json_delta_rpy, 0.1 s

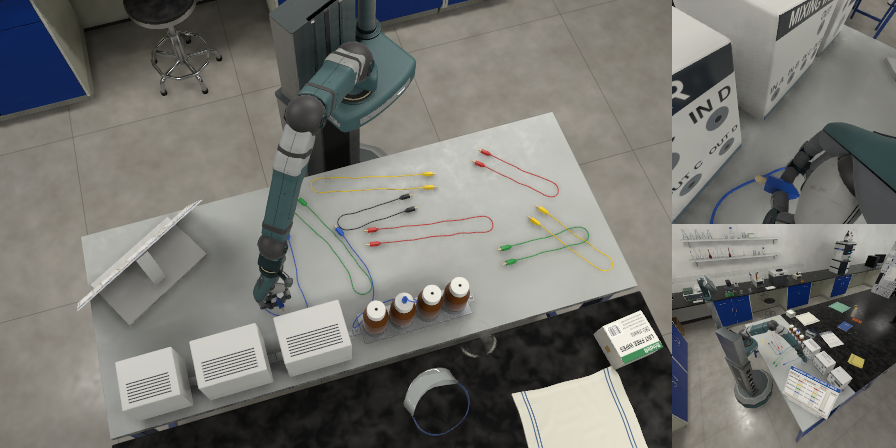R 348 -568 39, 45 22 -87, -35 -85 -40, 2, tips 18 34 106, 19 57 107, 6 45 63. Base. Camera 934 -837 1943, -31 26 -91, 69 72 -3

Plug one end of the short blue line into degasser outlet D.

{"arm": {"position": {"x": 5.5, "y": -2.8, "z": -1.0}, "rotation": {"roll": -0.4, "pitch": -2.2, "yaw": -3.2}, "grip": 0.00, "thumb": {"thumb_x": 0.0, "thumb_y": -4.0, "thumb_z": 3.0}, "index": {"index_x": 0.0, "index_y": 3.0, "index_z": 3.0}, "middle": {"middle_x": 0.0, "middle_y": 0.0, "middle_z": -1.1}}}
